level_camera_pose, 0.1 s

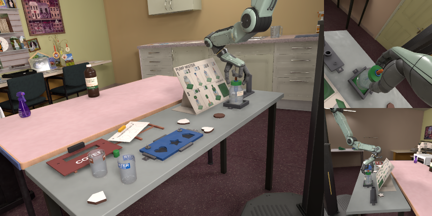R 384 319 1361, 0 100 0, 91 0 -42, 64, tips 20 15 149, 30 97 150, 8 98 150, -13 48 78. Base. Camera 458, -3 31 95, 100 9 0
R596580590500600500591500458064t500500500i500500500m500500500r500500500 B500500500

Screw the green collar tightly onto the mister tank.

R596580590500600500600500495064
